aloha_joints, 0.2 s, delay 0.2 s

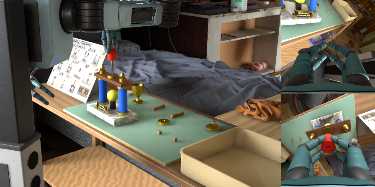R joints 86 46 -79 113 90 -98 27, 431 -148 296, 1 -1 -100, 77 64 0, 10, tips 19 -13 130, 19 14 130, -19 14 131, -19 -13 130. L joints 45 69 -97 126 -59 22 -144, 250 53 127, -7 -87 -50, -85 -21 49, 5, tips 19 11 131, 19 -10 131, -19 -12 131, -19 11 131. Torso joints 775. Base. Camera -1089 -791 654, 90 31 -31, 32 -95 0
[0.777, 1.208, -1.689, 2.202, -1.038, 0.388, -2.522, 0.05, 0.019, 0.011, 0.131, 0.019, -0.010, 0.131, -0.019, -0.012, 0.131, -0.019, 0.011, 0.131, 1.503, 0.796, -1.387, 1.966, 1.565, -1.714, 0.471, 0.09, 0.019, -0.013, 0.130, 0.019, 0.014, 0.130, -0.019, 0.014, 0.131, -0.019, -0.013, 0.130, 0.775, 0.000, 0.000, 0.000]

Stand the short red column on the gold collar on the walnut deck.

[0.777, 1.208, -1.689, 2.203, -1.038, 0.388, -2.522, 0.05, 0.019, 0.011, 0.131, 0.019, -0.011, 0.131, -0.019, -0.011, 0.131, -0.019, 0.011, 0.131, 1.400, 0.805, -1.453, 1.971, 1.447, -1.611, 0.464, 0.00, 0.017, 0.001, 0.124, 0.021, -0.007, 0.119, -0.017, -0.009, 0.120, -0.017, 0.009, 0.119, 0.775, 0.000, 0.000, 0.000]
